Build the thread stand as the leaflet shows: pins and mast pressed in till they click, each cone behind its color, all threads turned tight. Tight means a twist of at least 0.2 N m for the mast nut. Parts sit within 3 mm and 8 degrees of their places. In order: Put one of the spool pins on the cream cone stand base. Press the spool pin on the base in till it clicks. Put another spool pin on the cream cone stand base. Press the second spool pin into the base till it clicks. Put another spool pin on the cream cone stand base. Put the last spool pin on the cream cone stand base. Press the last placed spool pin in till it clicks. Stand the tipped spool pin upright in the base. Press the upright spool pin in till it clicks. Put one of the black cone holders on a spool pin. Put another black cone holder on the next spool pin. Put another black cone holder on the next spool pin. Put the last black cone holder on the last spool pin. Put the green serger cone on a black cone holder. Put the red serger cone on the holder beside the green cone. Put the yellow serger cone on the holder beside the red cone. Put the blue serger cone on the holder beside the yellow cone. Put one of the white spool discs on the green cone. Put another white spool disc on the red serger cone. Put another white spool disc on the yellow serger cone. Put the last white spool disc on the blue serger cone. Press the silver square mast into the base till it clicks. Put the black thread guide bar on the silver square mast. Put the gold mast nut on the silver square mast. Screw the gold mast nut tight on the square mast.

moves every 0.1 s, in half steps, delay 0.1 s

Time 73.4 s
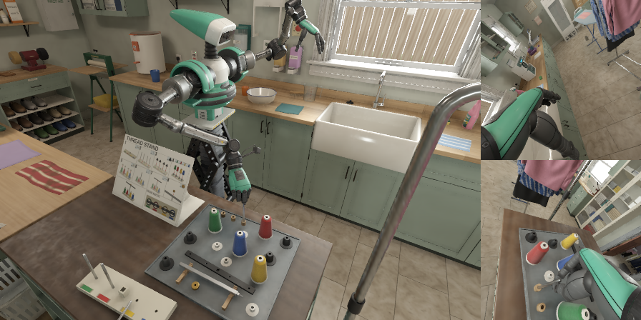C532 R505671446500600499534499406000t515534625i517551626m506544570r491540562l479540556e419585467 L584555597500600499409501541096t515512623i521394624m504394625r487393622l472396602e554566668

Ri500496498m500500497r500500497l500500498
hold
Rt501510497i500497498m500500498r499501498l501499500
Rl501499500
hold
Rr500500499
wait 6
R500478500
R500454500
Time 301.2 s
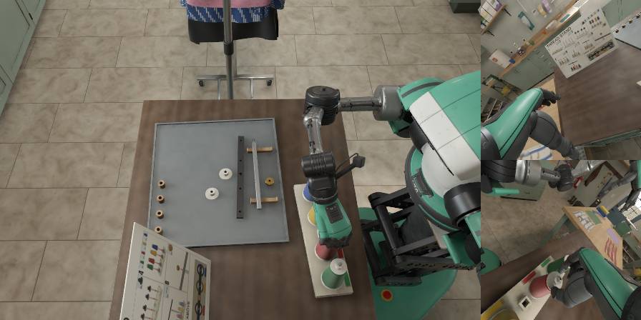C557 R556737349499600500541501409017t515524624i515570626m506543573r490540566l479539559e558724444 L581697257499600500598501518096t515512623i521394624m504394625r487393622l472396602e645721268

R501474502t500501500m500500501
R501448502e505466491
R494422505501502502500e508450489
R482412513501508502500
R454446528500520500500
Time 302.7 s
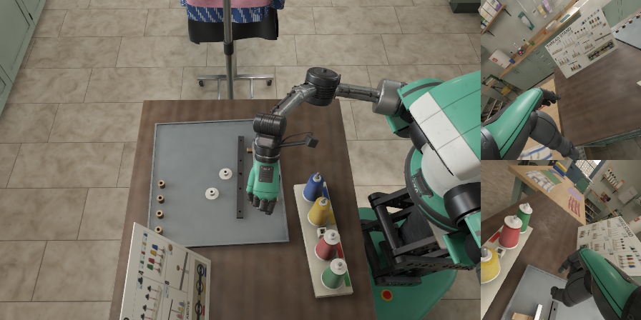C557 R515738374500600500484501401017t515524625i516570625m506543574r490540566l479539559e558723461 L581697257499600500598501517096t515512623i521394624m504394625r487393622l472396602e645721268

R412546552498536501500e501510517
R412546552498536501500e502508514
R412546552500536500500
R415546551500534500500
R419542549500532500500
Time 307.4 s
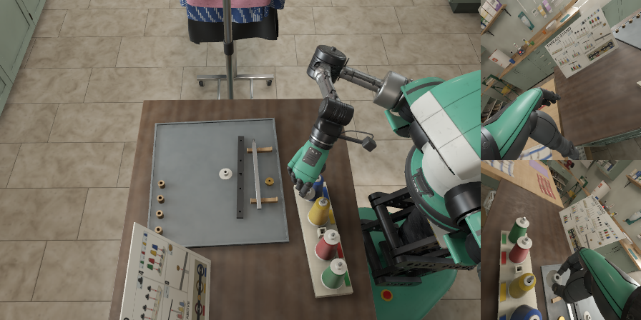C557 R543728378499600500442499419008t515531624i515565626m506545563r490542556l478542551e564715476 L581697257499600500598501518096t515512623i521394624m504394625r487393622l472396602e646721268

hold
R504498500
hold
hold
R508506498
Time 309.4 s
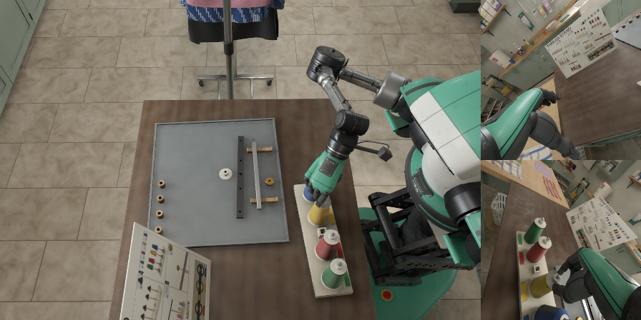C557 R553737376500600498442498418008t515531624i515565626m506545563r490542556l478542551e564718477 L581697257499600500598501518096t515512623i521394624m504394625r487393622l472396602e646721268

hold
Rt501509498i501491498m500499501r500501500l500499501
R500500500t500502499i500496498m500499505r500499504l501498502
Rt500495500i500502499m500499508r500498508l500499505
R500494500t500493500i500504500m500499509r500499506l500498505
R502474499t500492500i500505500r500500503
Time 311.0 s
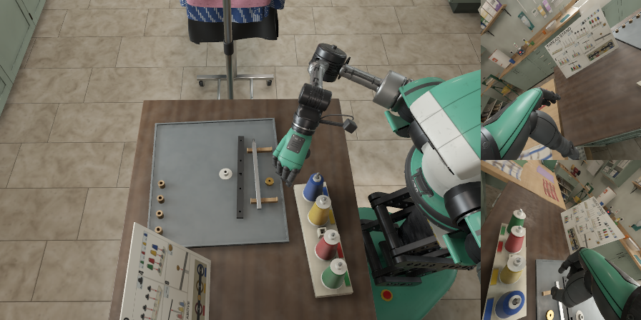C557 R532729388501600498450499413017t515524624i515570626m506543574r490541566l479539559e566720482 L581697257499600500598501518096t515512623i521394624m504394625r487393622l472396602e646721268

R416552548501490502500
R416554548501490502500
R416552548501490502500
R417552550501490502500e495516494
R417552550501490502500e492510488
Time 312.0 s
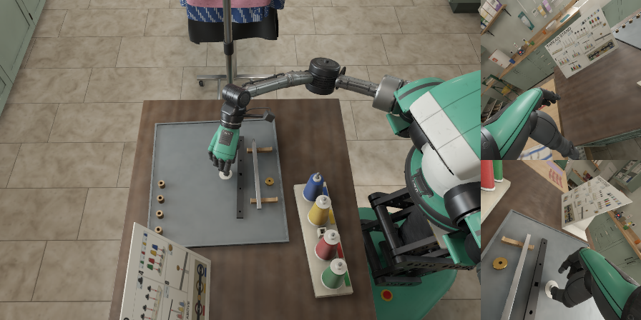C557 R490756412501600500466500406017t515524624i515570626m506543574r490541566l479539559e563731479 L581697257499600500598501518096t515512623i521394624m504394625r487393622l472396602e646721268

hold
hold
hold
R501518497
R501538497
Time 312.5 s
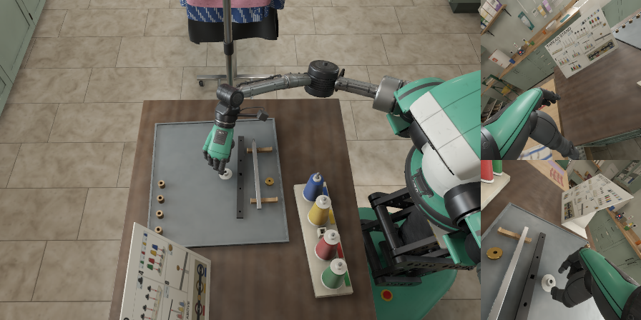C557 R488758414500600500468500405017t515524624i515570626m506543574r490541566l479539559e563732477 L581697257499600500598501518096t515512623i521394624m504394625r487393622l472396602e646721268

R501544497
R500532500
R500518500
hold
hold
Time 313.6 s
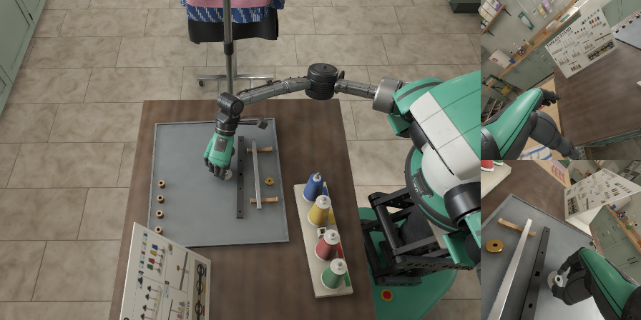C557 R488766414500600500468500405010t515529624i515564626m506543574r490541566l479539559e563736478 L581697257499600500598501518096t515512623i521394624m504394625r487393622l472396602e646721268

Rt500499500i500498500
Rt501504499i501494498m500500499r500500499
Rt501508498i502491497m500500497r500500497l500500497
R502486499l501500497
R502464499m500500497r500500497
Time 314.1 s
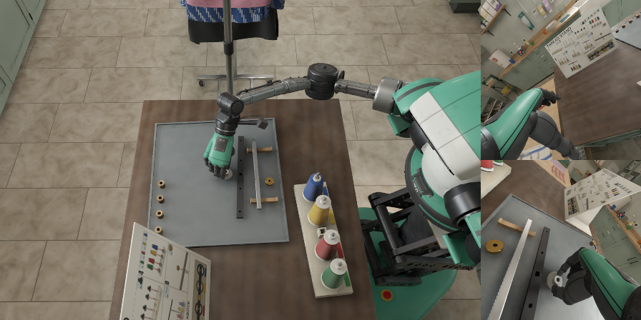C557 R488766414500600500468500405010t515528625i516562626m506543572r490541564l478539558e563736478 L581697257499600500598501518096t515512623i521394624m504394625r487393622l472396602e646721268

R514442496m500500497r500500497l501501498
R539430488t500505499i500496499m500500497r500500497l500500498e502470514
R564430481500498500500t500503499m500500497r500500497l500500498e512474530
R583440474t499499501i499502502m500500505r500500505l500499505e517482536
R594450469500496500500t499499502
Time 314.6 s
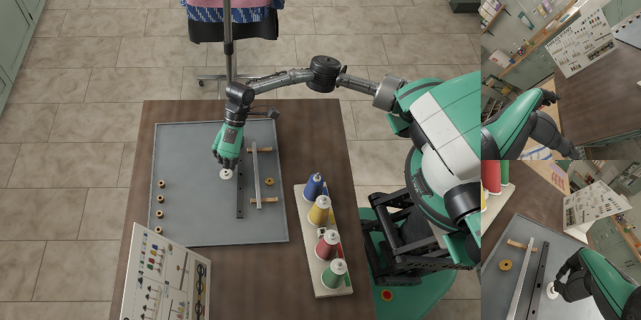C557 R496751411499600500468500405000t516538622i517553623m507543568r490540560l479540554e564730481 L581697257499600500598501518096t515512623i521394624m504394625r487393622l472396602e646721268

R597452468t500500502i500501502l500500504
R592454470t500503501i500497501
R558470482499498498500t500505500i500495500
Rt500506500
R502500499t500506498i501493498r500500499
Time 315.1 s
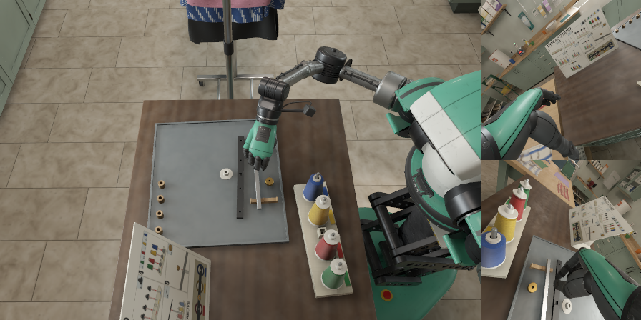C557 R516741404499600500470500405000t515540625i516553626m507543574r490541566l479539559e568728488 L581697257499600500598501518096t515512623i521394624m504394625r487393622l472396602e646721268

Rt501510496i502489496m500500497r500500497l500500497
Rt500505498i501494498
Rm500500497r500500497
R493504503t501504499i501496499
R474514510t501497500i500503500m500500501r499500500l501500501
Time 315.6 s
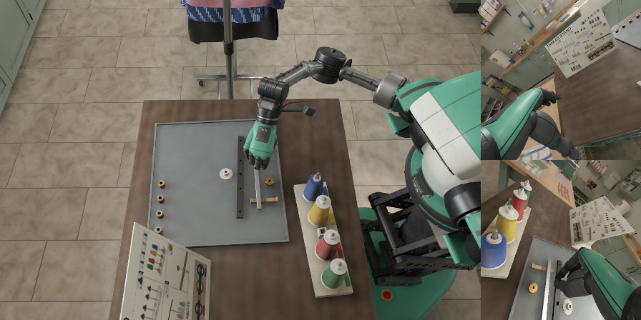C557 R516741404499600500470500405000t515541624i517552626m507543571r490541563l479539557e568728488 L581697257499600500598501518096t515512623i521394624m504394625r487393622l472396602e646721268

R450528517500502500500t500488500i498516501m500500503r500500502l500500502
R427542523500504500500t500484500i499513500r500500502
R413550527500504500500i499515499m500500502r500500502l500500502
R411552531i499507499r500500502
R416546528500504500500t500498500
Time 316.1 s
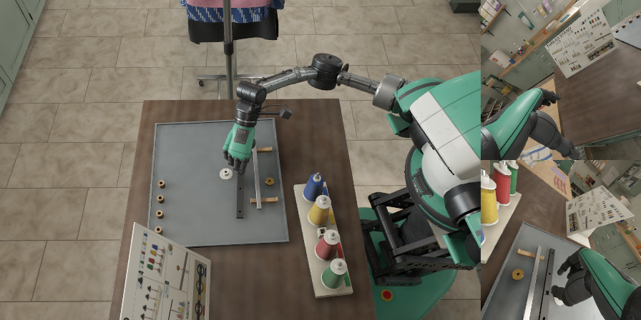C557 R500751410500600500468500405015t515525624i516567626m507543574r490540565l478539559e566731484 L581697257499600500598501518096t515512623i521394624m504394625r487393622l472396602e646721268

R433536522
R457524516
R479512508
hold
hold
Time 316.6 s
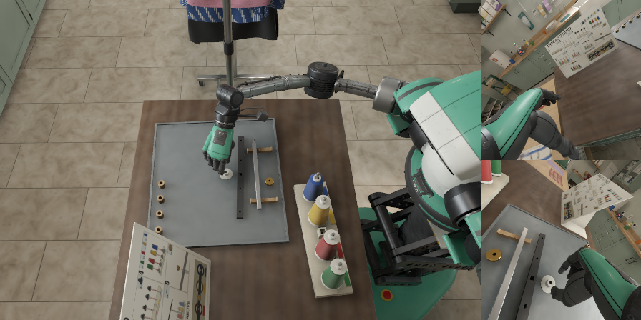C557 R488758414501600500467500406017t515524625i515569626m507543574r490540566l479539559e562733477 L581697257499600500598501518096t515512623i521394624m504394625r487393622l472396602e646721268

R503518501
R504538503e506512513
R501544502
R500534500
R502520499
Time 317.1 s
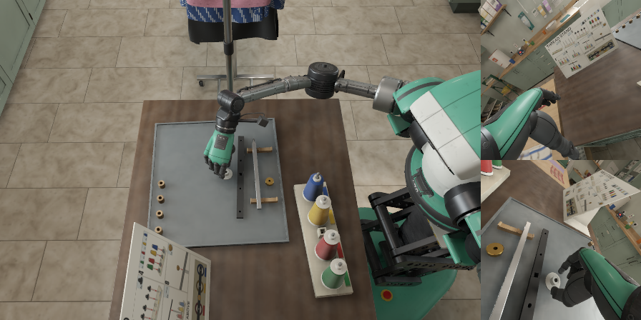C557 R488765414500600500467500406017t515524625i515569626m507543574r490540566l479539559e563734478 L581697257499600500598501518096t515512623i521394624m504394625r487393622l472396602e646721268

hold
hold
hold
Rt500506500i500494500
hold
Rt500506500i501493500
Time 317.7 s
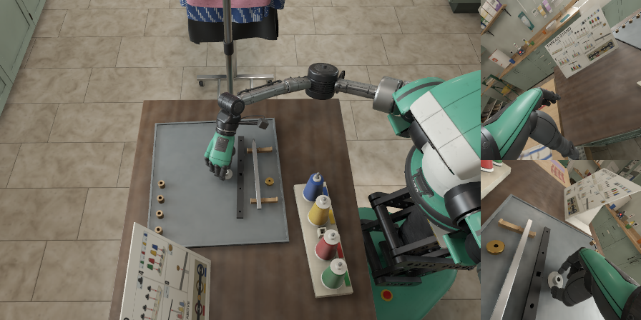C557 R488766414500600500467500406012t515527625i515566626m507543574r490540566l479539559e564736478 L581697257499600500598501518096t515512623i521394624m504394625r487393622l472396602e646721268

Rt500505500i501493500
Rt500501499i500497499
Rt500506498i501493497m500500499r500500499l500500499
Rt500507498i501492497m500500497r500500497l501500497
Rt501507498i501493498
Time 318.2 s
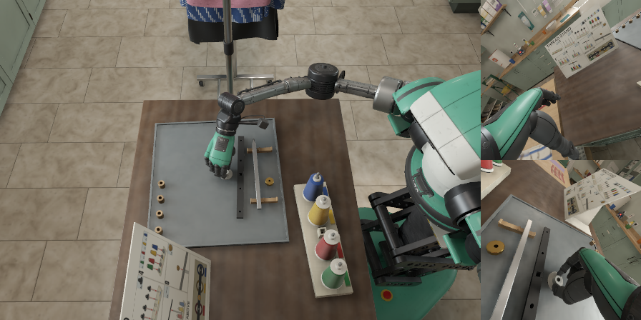C557 R488766414500600500467500406006t515530624i516560625m507543573r490540565l478539559e564736478 L581697257499600500598501518096t515512623i521394624m504394625r487393622l472396602e646721268

R500502500m500500497r500500497
Rt501507498i501493498m500500497r500500497l500500498
R500488500m500500497l500500498
R501466502m500500497r500500497l500501498
R514442496m500500497r500500497l501501498
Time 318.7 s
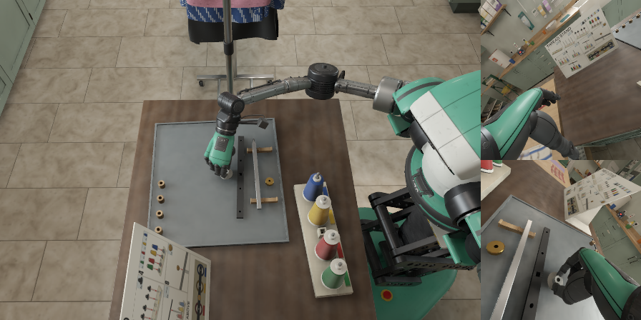C557 R488765414500600500467500406004t515532624i516559625m507544569r490540561l479539555e563736478 L581697257499600500598501518096t515512623i521394624m504394625r487393622l472396602e646721268

R538428487
R565428478500498500500m500500497r500501497l500501498
R585438474e518482538
R594448469500498500500e517480536
R596452468500496500500m500501498r499501499l500501499
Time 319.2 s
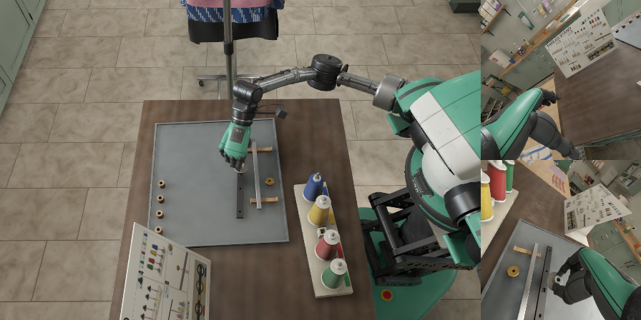C557 R502749409499600500468500405004t515532624i516559625m507544565r490541557l479541552e565731483 L581697257499600500598501518096t515512623i521394624m504394625r487393622l472396602e646721268

R597450466
R597450468
R597450468499498498500r500501499
R597452468499496498500
R595452467
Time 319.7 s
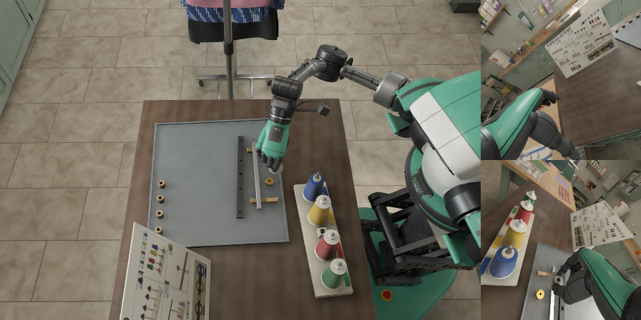C557 R526736401499600499470499405005t515532624i516559625m507545563r490542556l478542551e569727489 L581697257499600500598501518096t515512623i521394624m504394625r487393622l472396602e646721268

R591454468e501472497
R580460473500498500500e500472496
R563468479500496500500e499476494
R539480488e497488493
R517490494
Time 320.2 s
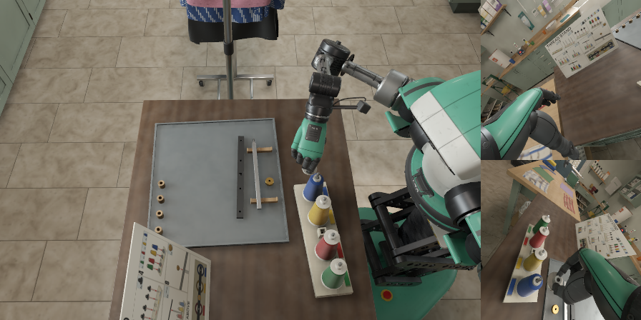C557 R546726394498600499472499404005t515532624i516559625m507545563r490543556l478542551e569721488 L581697257499600500598501518096t515512623i521394624m504394625r487393622l472396602e646721268

hold
hold
hold
R509506500501500497500
R518512500500500496500
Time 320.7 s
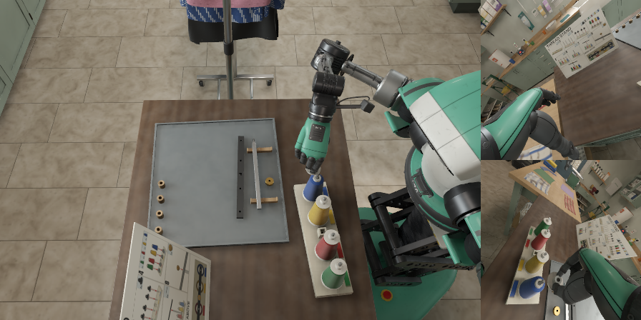C557 R547725394499600499472499404005t515532624i516559625m507545563r490543556l478542551e569720488 L581697257499600500598501517096t515512623i521394624m504394625r487393622l472396602e645721268

R520514500500500496500
R518514500500500496500
R511514499
R504512500
R500510500
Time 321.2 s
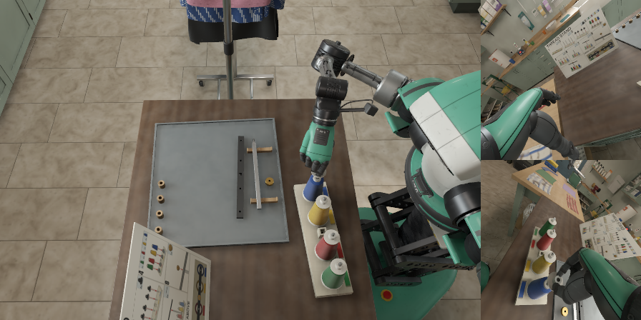C557 R551729393502600499472500404005t515532624i516559625m507545563r490543556l478542551e569722489 L581697257499600500598501518096t515512623i521394624m504394625r487393622l472396602e645721268

R500510500
R500512500
R501514502
R501520502
R503522501
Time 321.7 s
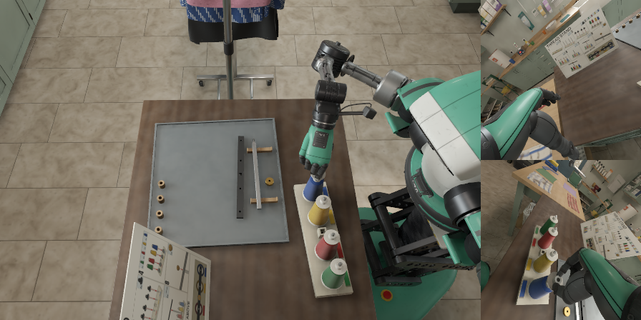C557 R551732393502600499472500404005t515532624i516559625m507545563r490543556l478542551e570723490 L581697257499600500598501518096t515512623i521394624m504394625r487393622l472396602e645721268

R503522501
R501518502
R500512500
hold
hold
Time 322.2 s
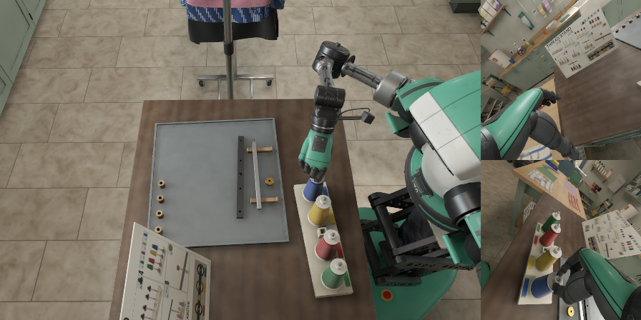C557 R552737394502600499472500404005t515532624i516559625m507545563r490543556l478542551e571726492 L581697257499600500598501518096t515512623i521394624m504394625r487393622l472396602e645721268

Rt500505499i501495498
R500500500t500502500i500498500
R500498500t500499500i500501500
Rt500499500i500501500
Rt500498500i500502500
Rt500498500i499503500
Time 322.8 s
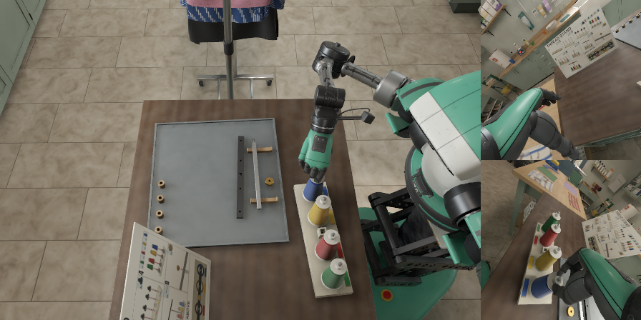C557 R551737394502600500472500404007t515530624i516560625m507545563r490543556l478542551e570726491 L581697257499600500598501518096t515512623i521394624m504394625r487393622l472396602e645721268

Rt500495500i499507500m500500502r500499501l500499501
Ri499507500r500497503l500500503
Rm499499507r500498506l500499504
Ri500503500m499499504
Rm500498505r500500503l501498505
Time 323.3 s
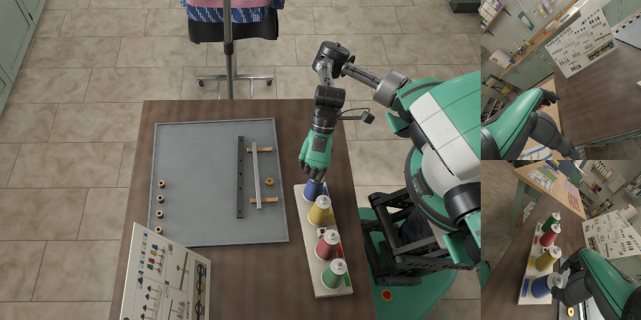C557 R551737394502600500472500404016t515525624i515568625m507544566r490540559l478541554e570726491 L581697257499600500598501518096t515512623i521394624m504394625r487393622l472396602e645721268

Rm500499504r500500502l501498503
R501494502r500500502l501499503
R501478502m500500502r500500502
R502462499m500501502r500500502
R502456499r500500502l500500501
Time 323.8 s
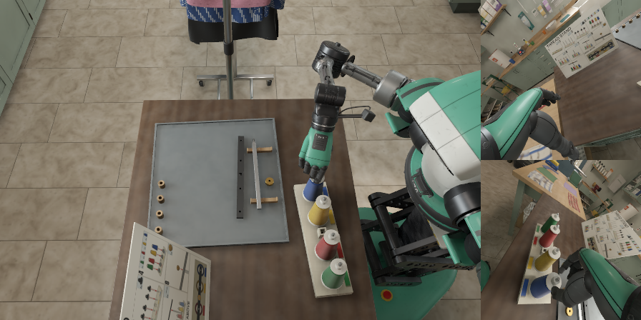C557 R551735394502600500472500404016t515525624i515569625m506542572r490540564l479539559e570725491 L581697257499600500598501518096t515512623i521394624m504394625r487393622l472396602e645721268

R500462500
R500476500m500501501
hold
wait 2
R503496501 L502496499
R503488501e502492499 L503488501e503490501
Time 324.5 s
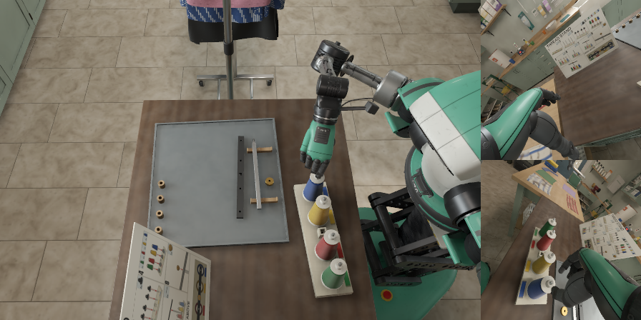C557 R551728394502600500472500404017t515525624i515569625m506544574r490540566l479539560e569722489 L581697257499600500598501518096t515512623i521394624m504394625r487393622l472396602e645721268

R503478501e505488496 L503478501e505480502
R503468501499500503500e506480493 L505468502e507470501
R503460501e507474492 L505462502e506462504
R503456501e507470490 L504456500498500501500e500458504
R500446500e507462488 L500446500e494452505
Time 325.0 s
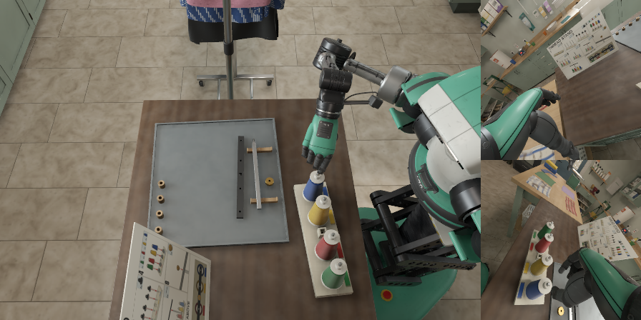C557 R552721394501600499472500404017t515525624i515569625m506544574r490540566l479539560e570718487 L582691257499600500598501518096t515512623i521394624m504394625r487393622l472396602e646716268

R500450500e508462489 L500450500500500500500e496452506
R500454500e510460493 L501454502e500454504
R500460500e511462495 L500458500e502458504
R500460500e511462495 L500458500e502458504
R500456500e511460495 L500456500e504456505
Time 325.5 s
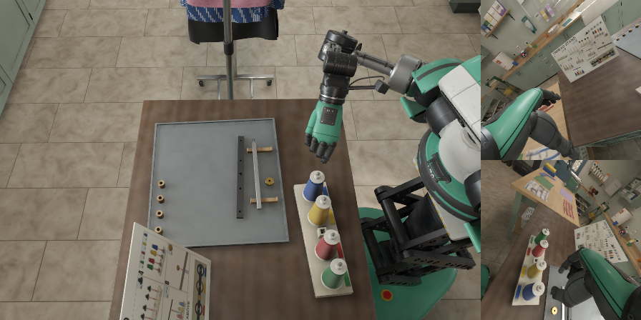C557 R552709394501600499472500404017t515525624i515569625m506544574r490540566l479539560e572708485 L582679257498600500598502517096t515512623i521394624m504394625r487393622l472396602e645703270

R500458500e512460497 L500458500e508456503
R500458500e512460497 L500458500e506456504
R500456500e512458497 L500456500e504454505
R500454500e511456495 L498452501e504452505
R500454500e509456496 L498452501e504452505
